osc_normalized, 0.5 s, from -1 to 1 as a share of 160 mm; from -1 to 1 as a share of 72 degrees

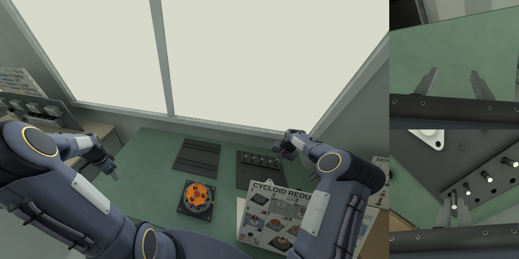R 645 -349 107, 13 -7 -99, 52 86 0, 11. L 278 499 182, 0 0 -100, 26 97 0, 60. Base. Camera 55 22 762, 73 19 -65, 25 -97 0

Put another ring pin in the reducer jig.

[-0.380, 0.578, 0.097, 0.000, 0.000, 0.000, 1.00, 0.000, 0.000, 0.000, 0.000, 0.000, 0.000, -0.08, 0.000, 0.000, 0.000]
